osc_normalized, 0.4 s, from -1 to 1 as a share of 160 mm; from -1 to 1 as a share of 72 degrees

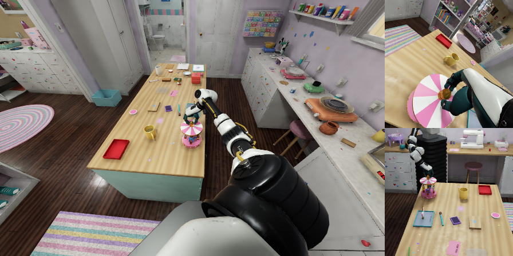R 502 -481 201, -1 -1 -100, 75 66 -1, 28, tips 15 24 124, 24 66 125, 6 67 125, -10 43 56, -22 42 51. Base. Head -44 47. Camera 50 -58 803, 50 -47 -73, -69 -72 0

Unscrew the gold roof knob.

[-0.002, 0.004, 0.004, 0.005, -0.002, -0.513, 0.34, -0.001, 0.008, 0.000, 0.001, 0.012, 0.003, 0.000, 0.006, 0.000, 0.001, -0.014, 0.042, 0.001, -0.011, 0.033, 0.000, 0.000, 0.000, 0.000, 0.000]
